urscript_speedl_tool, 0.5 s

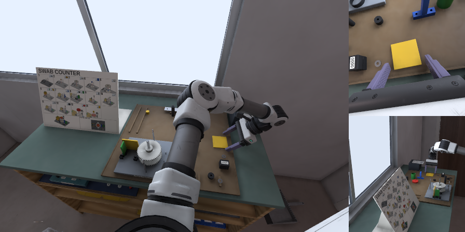R 248 570 433, -61 79 7, 11 -1 99, 84. Base. Head -20 43. Camera 596, 0 69 73, 100 0 0

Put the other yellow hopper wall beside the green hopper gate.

speedl(in_tool([0.000, 0.000, 0.000, 0.00, 0.00, 0.00]), a=5)
rq_move(154)
set_base([0.000, 0.000, 0.000])
set_head([0.00, 0.00])
